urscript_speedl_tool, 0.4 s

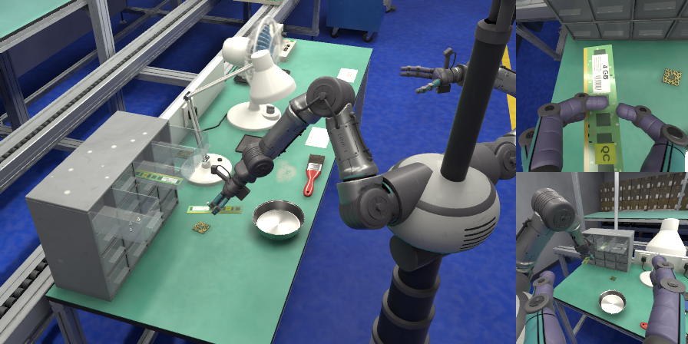R 368 556 1110, -99 7 -14, -14 -3 99, 83, tips 0 -50 96, 8 49 97, -8 49 97. L -107 811 942, -63 77 -8, 21 27 94, 15, tips 0 17 85, 8 -1 83, -8 -18 85. Camera 1022, 0 60 80, 100 0 0

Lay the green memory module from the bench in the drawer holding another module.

speedl(in_tool([0.000, 0.000, 0.000, 0.00, 0.00, 0.00]), a=5) # right
rq_move(0) # right
set_thumb([0.000, 0.000, 0.000]) # right
set_index([0.000, 0.000, 0.000]) # right
set_middle([0.000, 0.000, 0.000]) # right
speedl(in_tool([0.092, 0.008, -0.194, -0.24, -0.05, 0.46]), a=5) # left
rq_move(254) # left
set_thumb([0.000, 0.000, 0.000]) # left
set_index([0.000, 0.000, 0.000]) # left
set_middle([0.000, 0.000, 0.000]) # left
